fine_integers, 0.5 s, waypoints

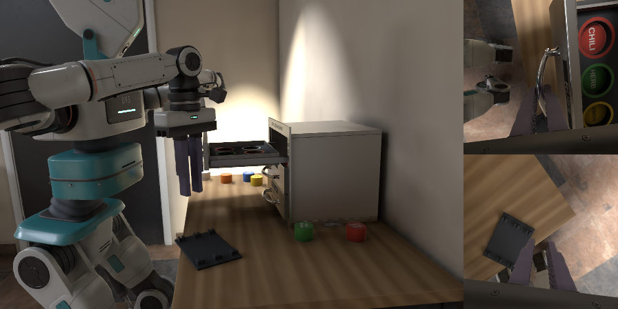R 419 -252 209, 1 0 -100, -51 -86 0, 22. L 303 114 217, 10 2 -99, 96 27 11, 14. Base. Camera 648 -908 417, -20 96 -20, 98 20 -4
41900,-25190,20894,-30289,8238,-101,2213,30290,11426,21718,18483,24504,1215,1388,0,0,0

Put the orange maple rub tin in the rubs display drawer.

41884,-25169,20928,-30294,8239,-111,2213,30062,11362,21575,18594,24618,1087,3389,-12,1,0
